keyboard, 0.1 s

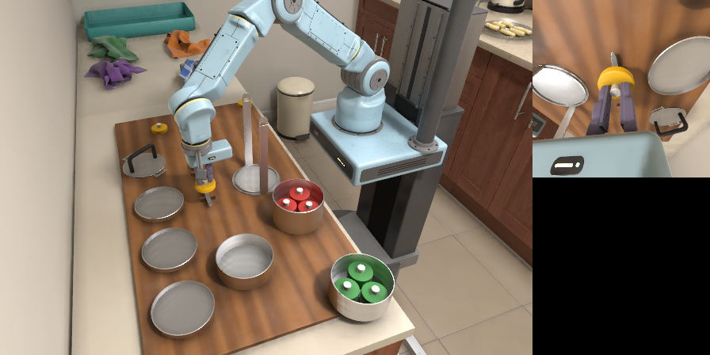R -160 610 760, 0 100 0, -91 0 -42, 14. Base. Camera 1544, 0 62 78, 100 0 0

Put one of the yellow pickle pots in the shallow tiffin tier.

> d10 r2 s21 x14
